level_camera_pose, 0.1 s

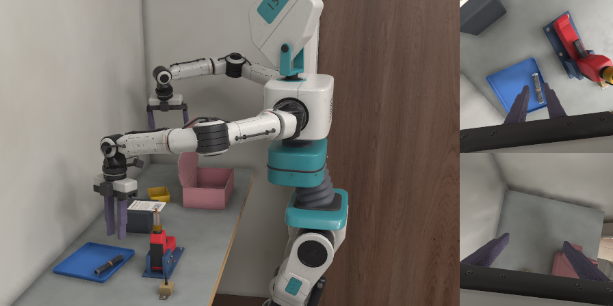R -248 547 2037, 6 96 26, 99 -4 -11, 128. L -332 658 1336, -3 100 -7, 84 -1 -54, 34. Base. Camera 757, 0 30 95, 100 0 0
R438637759506596526599496489128 L417665584497600493584499446034 B500500500

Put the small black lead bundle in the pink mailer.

L413670579495600493584500445034
